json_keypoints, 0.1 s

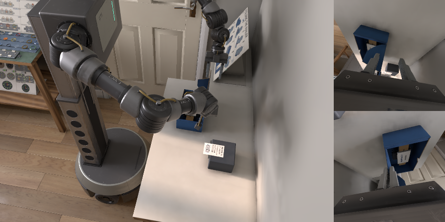R 578 -99 142, 1 57 -82, -100 2 0, 4. L 606 129 170, -2 -49 -87, 100 -2 -1, 54. Base. Camera 542 -981 1156, -10 64 -76, 99 16 0
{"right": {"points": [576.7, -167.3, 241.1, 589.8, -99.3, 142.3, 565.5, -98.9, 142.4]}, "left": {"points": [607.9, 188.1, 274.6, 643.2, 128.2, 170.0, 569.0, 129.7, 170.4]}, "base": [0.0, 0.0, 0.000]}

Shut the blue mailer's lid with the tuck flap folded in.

{"right": {"points": [576.9, -169.6, 240.8, 588.1, -101.3, 142.3, 568.1, -100.9, 142.3]}, "left": {"points": [632.8, 152.3, 315.4, 668.5, 108.0, 203.4, 594.3, 109.5, 203.8]}}
